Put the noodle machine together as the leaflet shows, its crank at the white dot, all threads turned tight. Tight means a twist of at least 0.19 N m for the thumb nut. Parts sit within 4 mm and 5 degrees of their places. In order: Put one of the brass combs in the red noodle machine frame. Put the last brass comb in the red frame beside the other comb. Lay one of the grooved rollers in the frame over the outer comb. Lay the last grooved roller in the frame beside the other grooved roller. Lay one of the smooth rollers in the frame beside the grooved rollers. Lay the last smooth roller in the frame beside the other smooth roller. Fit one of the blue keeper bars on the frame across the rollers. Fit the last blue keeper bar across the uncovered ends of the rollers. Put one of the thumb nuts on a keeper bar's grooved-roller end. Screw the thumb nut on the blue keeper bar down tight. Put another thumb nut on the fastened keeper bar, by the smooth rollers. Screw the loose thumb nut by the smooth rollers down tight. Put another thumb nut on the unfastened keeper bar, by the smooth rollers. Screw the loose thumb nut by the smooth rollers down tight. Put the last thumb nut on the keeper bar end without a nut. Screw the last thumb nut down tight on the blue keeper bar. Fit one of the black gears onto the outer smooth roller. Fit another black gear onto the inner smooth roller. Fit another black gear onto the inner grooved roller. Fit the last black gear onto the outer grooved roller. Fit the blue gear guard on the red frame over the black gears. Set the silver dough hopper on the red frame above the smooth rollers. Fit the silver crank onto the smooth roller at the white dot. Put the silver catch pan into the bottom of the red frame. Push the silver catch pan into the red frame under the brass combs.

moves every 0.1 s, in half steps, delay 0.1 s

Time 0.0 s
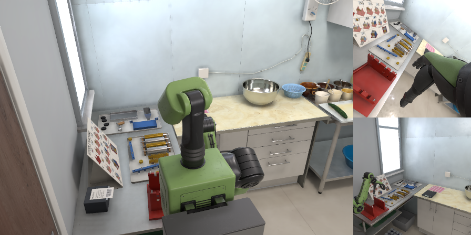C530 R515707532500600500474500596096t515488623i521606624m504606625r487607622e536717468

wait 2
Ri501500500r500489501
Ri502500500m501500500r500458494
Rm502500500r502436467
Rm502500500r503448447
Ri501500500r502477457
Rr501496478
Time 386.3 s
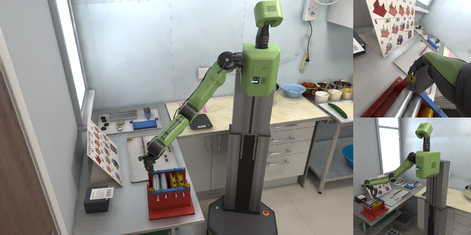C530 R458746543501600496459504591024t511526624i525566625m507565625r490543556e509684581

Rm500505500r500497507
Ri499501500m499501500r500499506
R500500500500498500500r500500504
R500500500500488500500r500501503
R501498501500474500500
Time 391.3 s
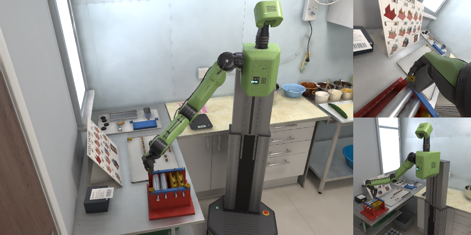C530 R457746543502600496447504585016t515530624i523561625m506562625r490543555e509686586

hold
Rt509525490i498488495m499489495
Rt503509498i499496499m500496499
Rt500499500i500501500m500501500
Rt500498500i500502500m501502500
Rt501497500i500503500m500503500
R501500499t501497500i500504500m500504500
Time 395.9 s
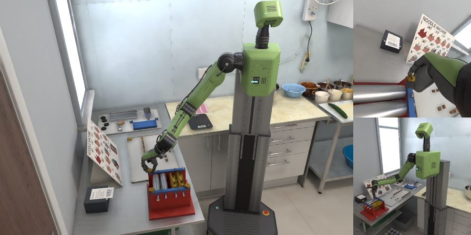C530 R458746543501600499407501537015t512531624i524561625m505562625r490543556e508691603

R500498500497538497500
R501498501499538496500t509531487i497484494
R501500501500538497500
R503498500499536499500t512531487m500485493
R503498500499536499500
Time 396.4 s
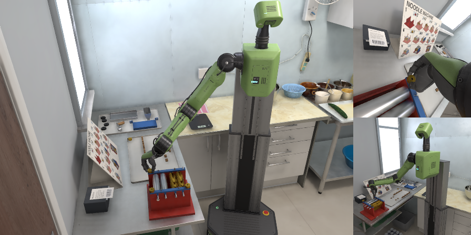C530 R458746542502600497425504566014t508532623i525560625m505562625r490543556e509690594

R501498501500538497500t515530487i496484494
R503498500501538499500
R502498496500536500500t517530487
R499498496500534500500
R499498496500528500500t518530487i496482493m499488495
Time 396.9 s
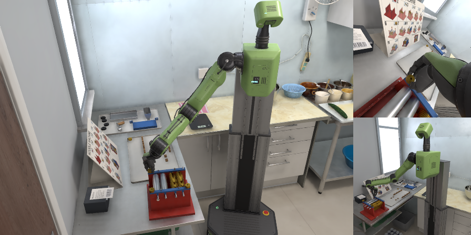C530 R458746543502600497451504587012t508533623i524562626m506559623r490543556e509686584

R497498494500520500500
R495496494499510501500t518529487i497480492m500493497
R493496493499504501500
Rt518528487i496478491m500496498
hold
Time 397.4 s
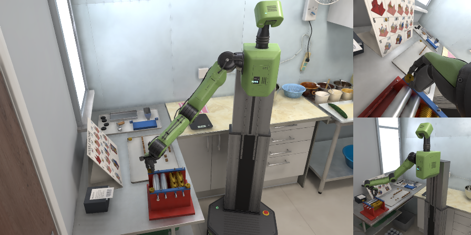C530 R459746543502600497460503592009t510535623i524563626m506554622r490543556e509684581

Rt513522491i496482493m500497498
Rt505508498i501493498m500499500
Rt499499500i503500500m500502501
Rt499497500i502501500m500504501
Rt500497500i502502500m500505501
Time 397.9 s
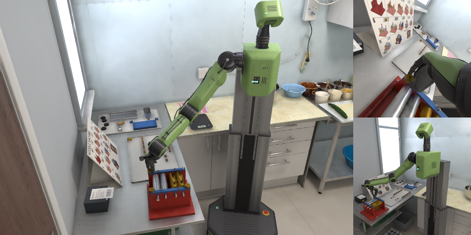C530 R459746543502600497460503592012t509533623i524566627m505554622r490543556e509684581

Rt501496500i501503500m501506501
Rt503491501i500506499m501514502r500498504
Rt504492501m502517502r500499505
R490500498t504494501i499502499m502517503r500499505
Rt503498501m501506502r500499506
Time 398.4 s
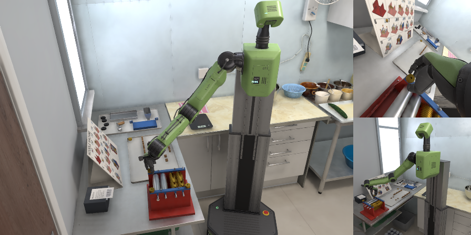C530 R458746542502600496460504592033t513524624i524572626m507572625r490542560e509684581

R501500501500496500500i499498500m500499501
R501498501500486500500m499496500r500499504
R500498500499472501500
R500500500499458501500
R500502500500444500500
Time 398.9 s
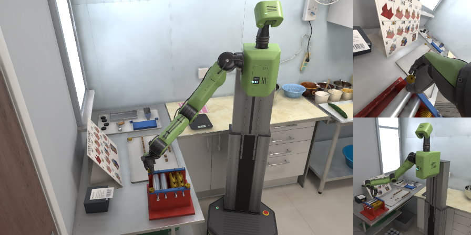C530 R458745543502600496443504582032t514523624i523570626m506571626r490540566e509687587

R501500501501436501500
R503500500503432503500
R501500499503434506500
R503502497503442506500
R503502497504454504500
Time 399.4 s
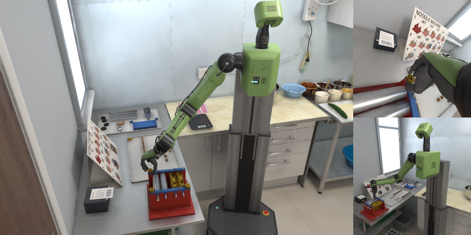C530 R458745543500600499407500536032t514523624i523570626m506571626r490540566e508691604

R501500499503468503500t501504500i500495500m500495500
R501500499501484501500t501505500
Rt500505500i500494500m500495500
Rt500505500i500494500m500494500
Rt500504500i500497500m500494500
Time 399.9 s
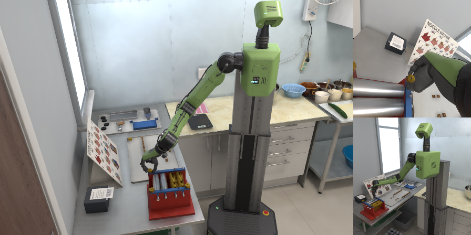C530 R458746543499600501402498521021t515529625i524565626m506565626r490540566e508691608

Rt500504500i500500499m500494500
Rt501511497i499493498m500495498r500500499
Rt502522492i498487496m500491495r500500497
Rt502522491i498486496m500490494
Rt502523492i498485496m500488495r500500497
Rt502522492r500500497
hold
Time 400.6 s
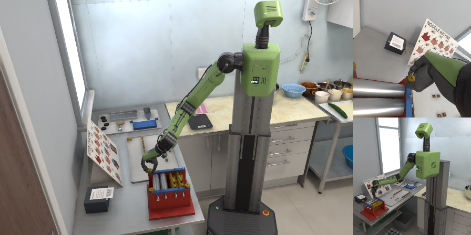C530 R458746543499600501402498522016t515531624i524563626m507562625r490540562e508691608

Rt502526490i497485494m499487494r500500497
Rt503530487i497483493m499485493r500501497
R501500499499508499500t503532487i497482493
R501500499499516499500r500501498
R501500499497524497500r500501498
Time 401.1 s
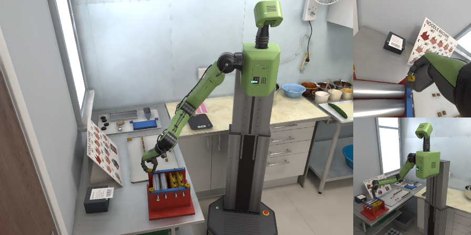C530 R458746543499600500404499527016t515531624i525562626m507562625r490541558e508691606

R500500497497530497500t503529488i497484494m499486493
R500500500499534496500t504524491i497487496m499488495
R500500500499536496500t506523492i497489496r499501499
R500500500497536497500t507526490i497487495m498486493
R501500501499538499500t509529488i497486495m498484493
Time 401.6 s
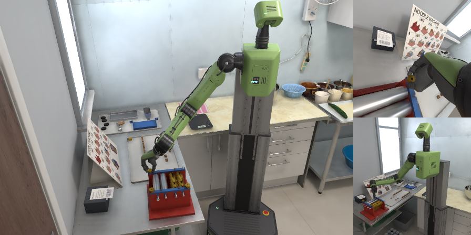C530 R458746542502600497417503555015t510531624i524560625m507563626r489543556e509690598

R503500500500538497500t511532486i497485494m498482491
R503498500500536497500t513532486m499482492
R503498500500536500500t514531486
R501498501500534500500t516531487i495485494
R503498500500528500500
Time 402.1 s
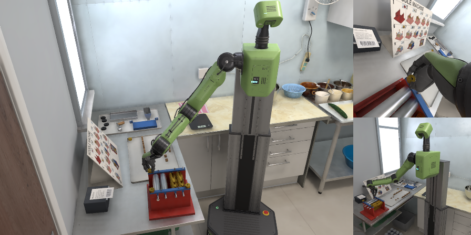C530 R458746543502600497439504579013t508533623i526560625m507561625r489543556e509688589

R500498497500520500500t517531486m498484492
R499498496500512500500t517531486i496482493m498485493
hold
Rt518531486i496481492m501490495
hold
Rt519531485i495480492
R496498496500508500500
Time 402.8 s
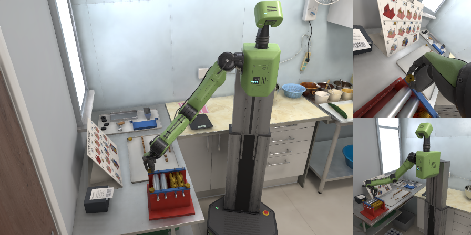C530 R458746543502600497447504585012t510533623i526562626m506558624r489543556e509687586

R495498494500516500500
R496498493500520500500t519532485i495479491
R493498493499518501500
R490498493499510501500
Rt519530485i495477490m499492496
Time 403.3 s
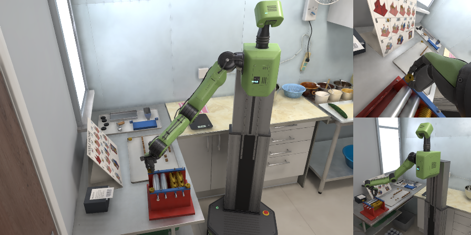C530 R459746543502600497459503591010t511534623i525563626m506556623r489543556e510685581

R490496493
Ri495476490m500496498
Rt513523491i497481493m500499500
Rt505508498i500493498m500500501
Rt500499500i501500500m500501500
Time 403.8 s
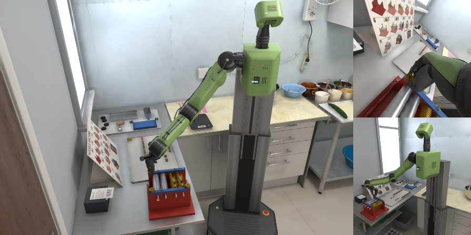C530 R459746543502600497459503591009t512535623i522565626m506553622r489543556e510685581

Rt500498500i501502500m500503500
Rt501497500i500503500m500504500
Rt501496500i500503500m500505500
Rt503490501i500506499m501513502r500498504
Rt503492501m501516503r500499505
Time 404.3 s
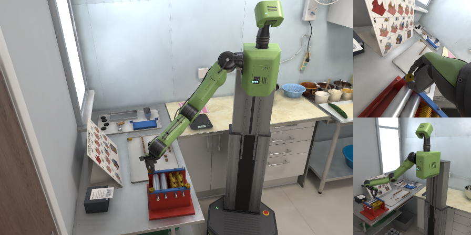C530 R459746543502600497460503592018t511530623i524569626m505557622r489543556e510684581

Ri500502499m502517503r501499505
Ri500498500m501508502r501499506
R500496500500500500500t501500500m500500501
R501484499t501500500m500497500r500499504
R500470500501500501500t501499500i500501500
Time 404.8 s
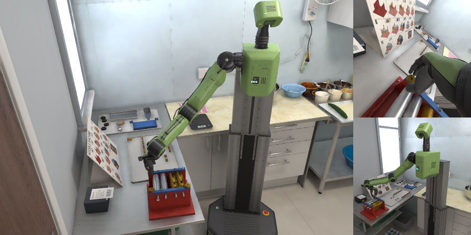C530 R458745542501600497460504592033t514523624i524570626m507573626r490540564e509684581

R497460500i500501500
R493454501503496500500
R477444499501488499500
R459434497500482500500
R451430497500478500500
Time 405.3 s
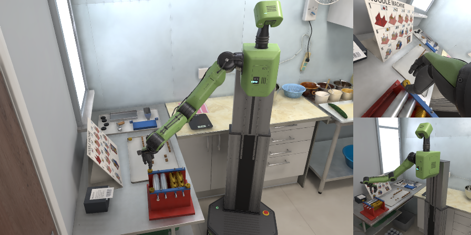C530 R454732542501600498454502589034t515522624i524571626m507571625r490540566e504681583

R450434500501476499500
R460450501501480499500
R475466499500486500500
R489482500
R497494500
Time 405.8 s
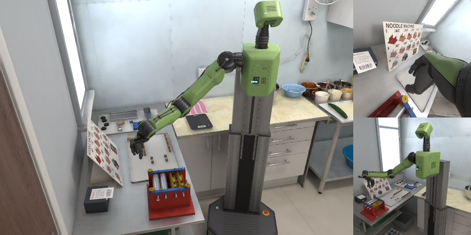C530 R444719542502600499440502580034t515522624i524571626m507571625r490540566e499675584

hold
hold
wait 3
R501502501
hold
R500500500
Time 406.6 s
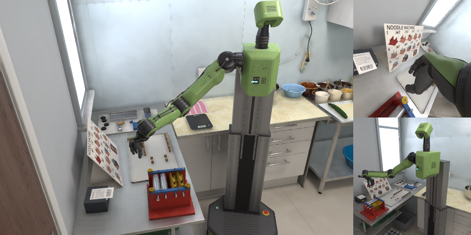C530 R444719542502600499440502580034t515522624i524571626m507571625r490540566e499675584

hold
B500500499
B502500494
B506500485
B510500475
R497502500 B513500464
B517499454
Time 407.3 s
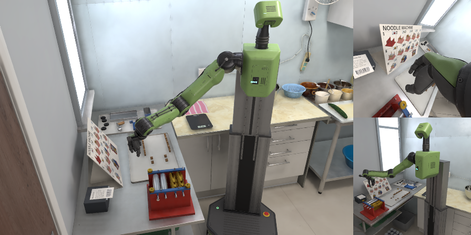C530 R439719548501600499444502583034t515522624i524571626m507571625r490540566e496675588

R499500501 B521499445
B524499439
R500500500 B526498433
B528498427
R500500503500500500500 B529498424
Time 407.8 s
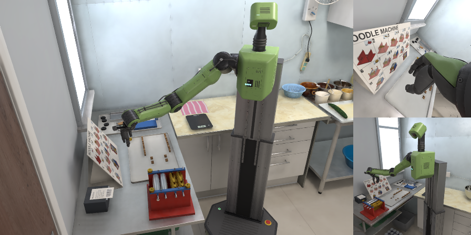C530 R422719576501600499465502594034t515522624i524571626m507571625r490540566e487675603

B530498422
B530498420
B530498420
R500500500 B530498422
B529498426
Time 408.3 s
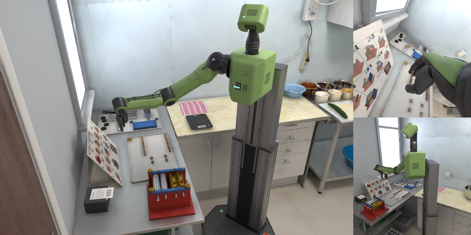C530 R411719617501600498494502600034t515522624i524571626m507571625r490540566e481675624

B527498431
B524498437
B521498445
R503498500 B518499453
B515499463
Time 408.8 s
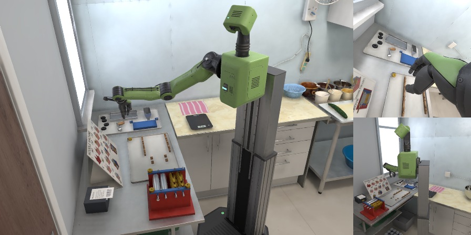C530 R411719651500600498518502598034t515522624i524571626m507571625r490540566e480675640

B511499472
B507499482
R503498497 B503499492
R503498497
hold
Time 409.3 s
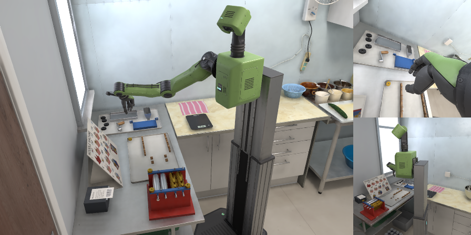C530 R412719661500600498525502597034t515522624i524571626m507571625r490540566e480675644

hold
hold
hold
R500502500 B500500500
R500508500e500510500
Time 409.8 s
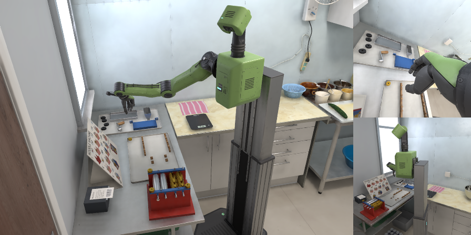C530 R413719661500600498525502597034t515522624i524571626m507571625r490540566e480675644

R501520499e500522500
R500530500e500532500
R500540500e500538500
R500550500e501542499
R500552500e500542497
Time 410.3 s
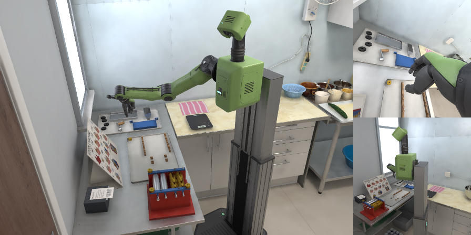C530 R413727661500600498525502597034t515522624i524571626m507571625r490540566e481684644

R500544500e500542500
R500538497e500542500
R499538499e500542500
R500542500e500542500
R500544500e500542500
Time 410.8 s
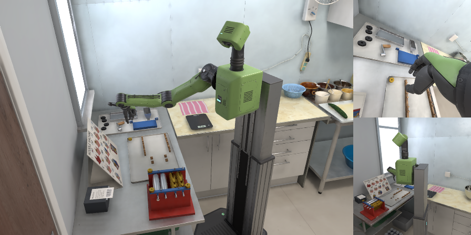C530 R413739661500600498525502597034t515522624i524571626m507571625r490540566e481696644

R500544500e500542500
R501542499e500542500
R500538497e500540500
R499538499e500540500
R500540500e500542500
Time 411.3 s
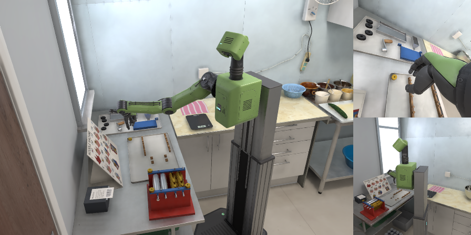C530 R413751661500600498525502597034t515522624i524571626m507571625r490540566e481707644

R500542500e500542500
R500542500e500542500
R500542500e500542500
R500542500e500542500
R500538500e500542500
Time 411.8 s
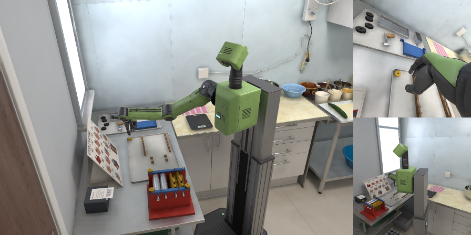C530 R413762661500600498525502597034t515522624i524571626m507571625r490540566e481719644

R500532500e499540501
R500522500e499530501
R500510500e500514500
hold
R501500499
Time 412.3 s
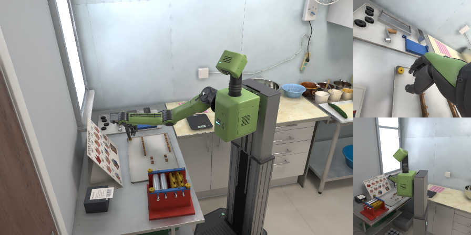C530 R413768661500600498525502597034t515522624i524571626m507571625r490540566e480725644

hold
hold
R492502512500492500500
R484504526500484500500
R479504539503476500500
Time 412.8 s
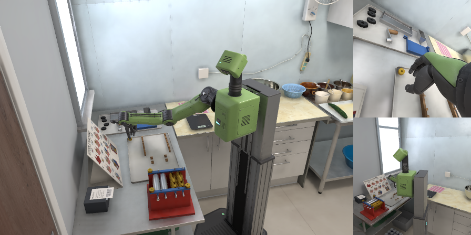C530 R411769664500600498519502598034t515522624i524571626m507571625r490540566e480724645

R476506544503470500500
R482510536503476500500
R488512522503484500500
R494510508501490501500
hold
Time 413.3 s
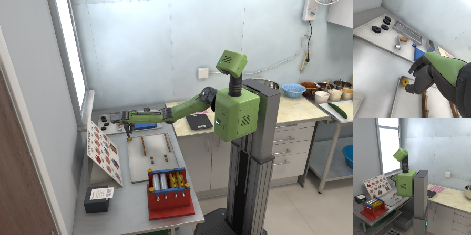C530 R407771672501600501501499600034t515522624i524571626m507571625r490540566e481723648

hold
hold
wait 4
R501514499
R501528499500498500500
R501532499500496500500
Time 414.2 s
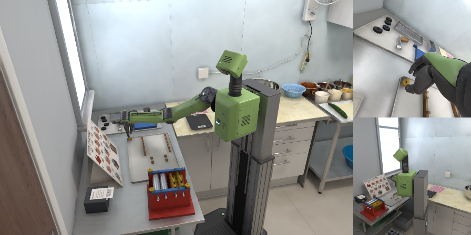C530 R407773672500600501500499600034t515522624i524571626m507571625r490540566e482724648

R500530500500494500500
R500528500
R500524500500496500500
R501516499
Rt500504500i500496500m500496500
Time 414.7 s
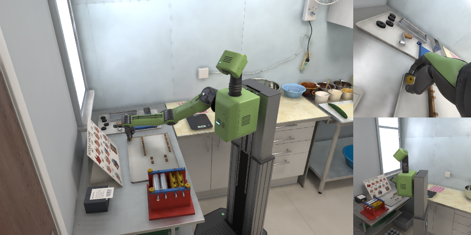C530 R407779672500600500496500600033t515522624i524571625m507570625r490540566e483726648

hold
R500514500499500499500t500504500
Rt500504500i500496500m500496500
Ri500496500
R499514496t500504500i499496500m500496500
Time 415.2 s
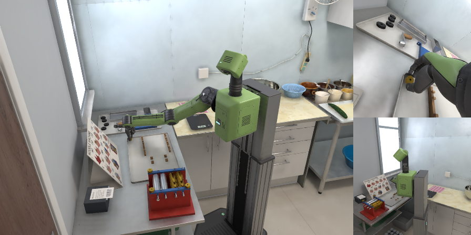C530 R407779672499600501496499600025t515527624i524569625m507565625r490540566e483726648

Rt500498500i499495500m500496500
Rm500501500
Ri500494500
hold
Ri499493499
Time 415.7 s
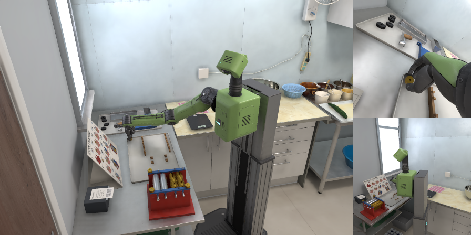C530 R407779672499600501496499600025t515526624i525567626m507565625r490540566e483726648

Ri499493499
Rt500501500i499497499
Rt500506499i499495499m499498500
Rt501510498i499493498m499496499r500500497
Rt501511497i499491498m500495498
Rr500500497
Rm500495498r500500497
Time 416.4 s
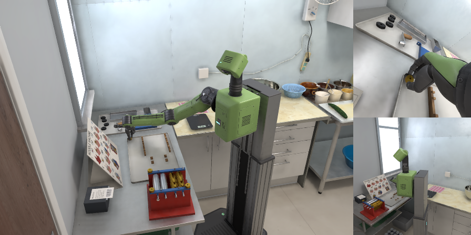C530 R407779673499600501496499600019t516532623i525567625m506563625r490540563e483726648

Rt500505499
Rr500500497
Rr500501497
hold
hold
